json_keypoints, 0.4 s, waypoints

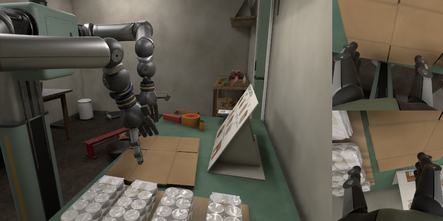R 517 -247 137, 27 18 -95, 3 98 20, 126, tips 0 -75 145, 23 74 147, 0 74 147, -23 74 147. L 485 -17 129, 0 0 -100, 0 -100 0, 126, tips 0 76 145, 23 -74 147, 0 -74 147, -23 -74 147. Base. Camera 671 -892 427, -12 96 -26, 99 12 -3
{"right": {"points": [484.7, -269.1, 250.6, 514.2, -318.5, 122.4, 519.0, -175.4, 151.7], "thumb": [0.0, -75.3, 145.1], "index": [23.0, 73.6, 146.7], "middle": [0.0, 73.6, 146.7], "ring": [-23.0, 73.6, 146.7]}, "left": {"points": [484.9, -17.5, 248.8, 484.6, -90.3, 128.7, 484.6, 55.8, 129.0], "thumb": [0.0, 75.8, 144.9], "index": [23.0, -74.1, 146.5], "middle": [0.0, -74.1, 146.5], "ring": [-23.0, -74.1, 146.5]}, "base": [0.0, 0.0, 0.000]}

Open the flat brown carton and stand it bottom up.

{"right": {"points": [485.2, -249.6, 223.7, 514.7, -299.0, 95.5, 519.4, -155.9, 124.7]}, "left": {"points": [479.8, 63.4, 237.3, 516.7, -11.7, 128.9, 476.3, 112.5, 109.5], "thumb": [0.0, 64.0, 145.1], "index": [23.0, -62.5, 146.8], "middle": [0.0, -62.5, 146.8], "ring": [-23.0, -62.5, 146.8]}, "base": [0.0, -0.1, 0.000]}
